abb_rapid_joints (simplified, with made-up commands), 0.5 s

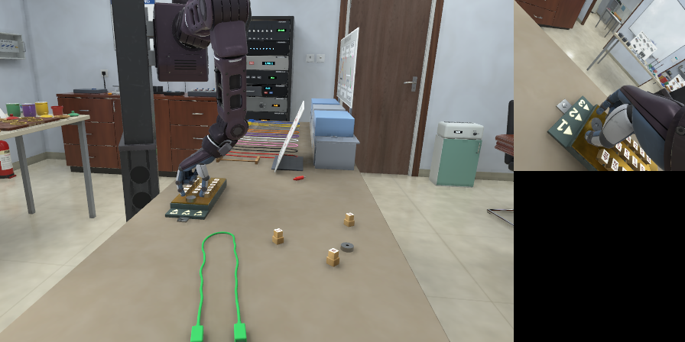R joints -15 98 -66 120 -94 43 35, 19 -380 52, -2 1 -100, -95 31 2, 21, tips 12 16 104, 13 62 105, 5 37 62, -8 34 55, -18 33 50. Torso joints 753. Base. Camera -74 -1239 359, 28 92 -28, 96 -29 1
MoveAbsJ [-15.0,98.3,-66.3,120.1,-93.9,43.3,35.3], v10, fine, tool0;
g_MoveTo 21.1;
Set_thumb [12.4,15.9,104.4];
Set_index [12.7,62.3,105.5];
Set_middle [5.5,36.8,62.2];
Set_ring [-8.3,33.5,55.5];
Set_little [-18.2,33.2,49.5];
Set_torso [752.6];
Set_base [0.0,0.0,0.0];

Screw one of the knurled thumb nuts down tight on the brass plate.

MoveAbsJ [-15.5,95.7,-64.6,125.5,-108.2,51.5,41.4], v50, fine, tool0;
g_MoveTo 21.3;
Set_thumb [12.4,15.8,104.4];
Set_index [12.9,63.0,105.5];
Set_middle [5.4,36.8,61.8];
Set_little [-18.2,33.4,49.2];
Set_base [-0.1,0.1,0.0];
